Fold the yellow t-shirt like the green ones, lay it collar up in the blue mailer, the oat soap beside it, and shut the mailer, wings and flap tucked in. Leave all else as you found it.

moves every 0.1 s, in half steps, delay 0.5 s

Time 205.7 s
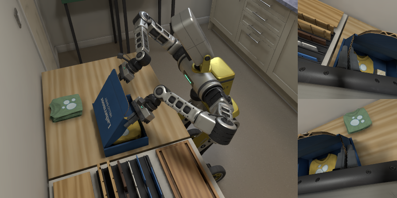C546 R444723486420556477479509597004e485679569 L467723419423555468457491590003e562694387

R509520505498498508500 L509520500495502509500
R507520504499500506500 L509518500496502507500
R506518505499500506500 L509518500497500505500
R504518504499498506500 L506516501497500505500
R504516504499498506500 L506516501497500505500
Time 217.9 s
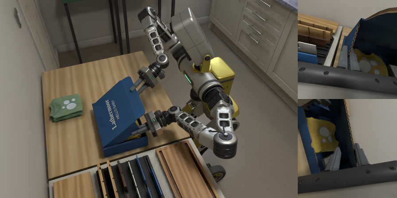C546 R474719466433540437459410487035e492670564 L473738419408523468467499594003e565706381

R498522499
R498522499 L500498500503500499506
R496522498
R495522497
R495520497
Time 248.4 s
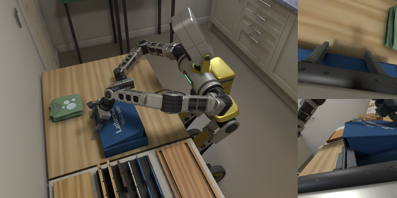C546 R466747487533499406406507467002e484743601 L422752444447583482467500594090e516694425

R502502501 L501486498
R502502501503500499500 L503484499
L502480501
L502478501
L502478501
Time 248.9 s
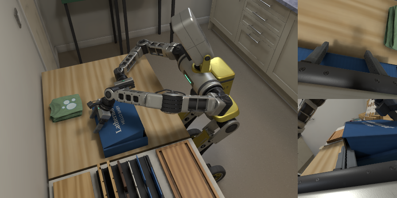C546 R466747487533499406406510467002e484743601 L422751444447583482467500594090e516693425

L504480500
L508482502502500496500
L514482503503500495500
L522482505503500495500
L530482506501500494500
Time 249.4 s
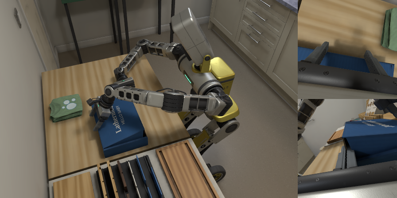C546 R467747487533499406406510467002e484743602 L423747444447583482467500594090e518691425

L538482508501498494500
L546482512503500495500
L550482512502500492500e530470489
L552482513502500492500
L554484514502500492500
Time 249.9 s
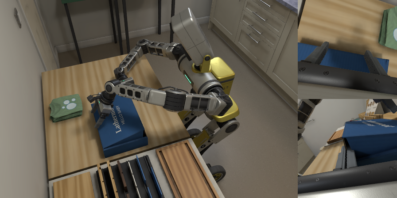C546 R467747487533499406406510467002e484743602 L427742445450585483467499594090e520688424

L555488512503500495500
L554488514503500495500
L550490512502500492500
L544494511502500492500
L539496511501500494500
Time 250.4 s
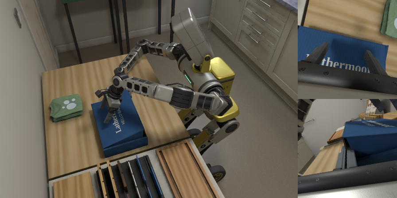C546 R467747487533499406406510467002e484743602 L440736448455588484467500594090e528681420

L536500509501500494500
L534502508503500495500
L531504509503500495500
L529506508
L528508507500500496500
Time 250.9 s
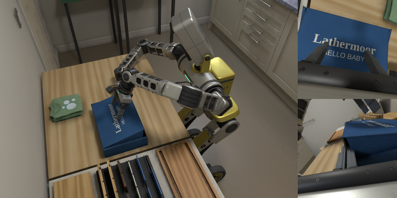C546 R467747487533499406406510467002e484743602 L455734452460591486467500594090e534677417

L526508506501500494500
L520508505503500495500
L513508505502500496500
L508508502
L504508502501500498500
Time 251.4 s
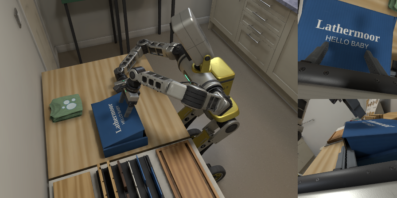C546 R467747487533499406406510467002e484743602 L463735454464592487467500594090e538675415

L502508501
L502508501
L500508500
L500506500e502496505
L500508500
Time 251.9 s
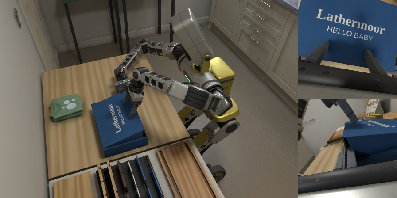C546 R467747487533499406406510467002e484743602 L467737455467594488467500594090e538676414

L500508500
hold
hold
hold
R500500500502500501511 L500506500
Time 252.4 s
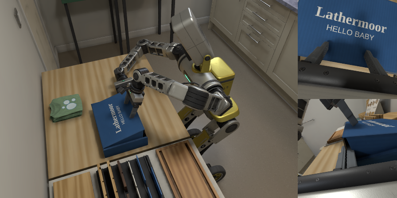C546 R467747487533499406406510467002e484743602 L467738456467594488467500594090e538675415

R502500501 L500504500
R502502501
R504502502
R504500502
hold
L500502500
R501500503
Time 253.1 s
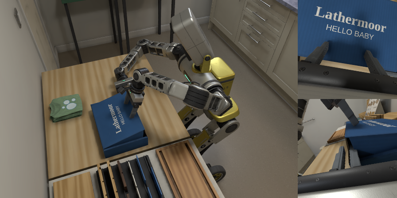C546 R467747487533499406406510467013e484743602 L467738456467594489467500594090e539675415

R500500504
R498500508
R496500512
R495500515
R494500517
R494498517
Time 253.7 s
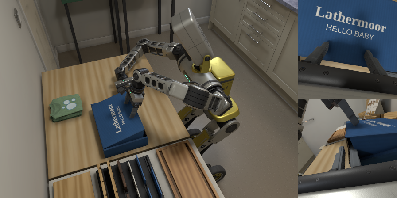C546 R468747488533500406406510467013e485743603 L467738456467594489467500594090e538675414

R493498519
R493500519
R493500519
R493498519
R493498519500500500503
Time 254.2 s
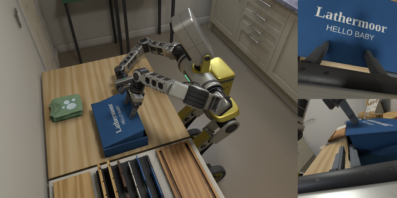C546 R466747492533500406406510467013e486742605 L467738456467594489467500594090e538675415

R495496520501504498500
R496492521504510497503
R498484521504512497500
R499476524501512498500
R498472526501510498500
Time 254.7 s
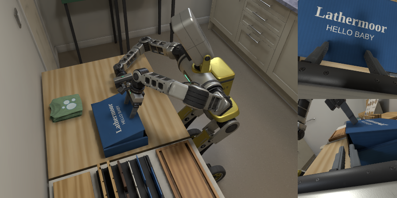C546 R465746497533500406406510467014e488741607 L467738456467594489467500594090e538675414

R498470526504510497505
R500468527504512497500
R501470525501512498503
R500472522501510498500
R500476518504510497503
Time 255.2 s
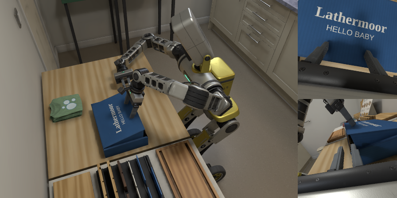C546 R464742504523501403404513477019e495736614 L467738456467594489467500594090e538675414

R501482512504512497500
R500488509502510496500
R500494504501506498500
hold
hold
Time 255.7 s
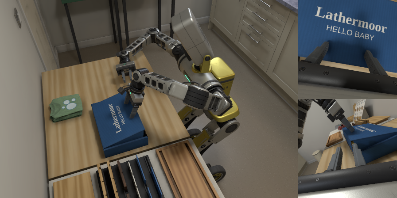C546 R464734510514503401402515487030e502731620 L467738456467594489467500594090e538675414

hold
L500504500
L500506500
L500508500
L502510501
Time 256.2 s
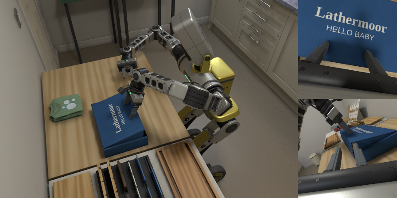C546 R464732511508505400402517493030e505729622 L467738456467594489467500594090e538675414

L502514501
L502512501
L502512501
L502514501
L502512501
L500512500
L502512501
L502512501
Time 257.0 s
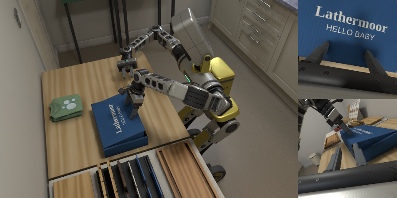C546 R464732511508505400402517493030e505729622 L468740456467594489467500594090e538676414

L502512501
L500512500
L500510500
L500510500
L500510500
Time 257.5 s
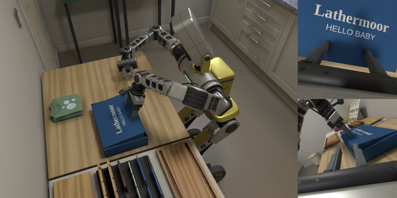C546 R464732511508505400402517493030e505729622 L468742456467594489467500594090e538676414

L500508500
hold
hold
hold
L500504500
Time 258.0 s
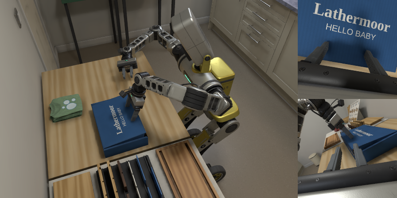C546 R464732511508505400402517493030e505729622 L468745456467594489467500594090e537677414

L500506500
L500508500
L500510500
L500510500
L500510500
L500510500
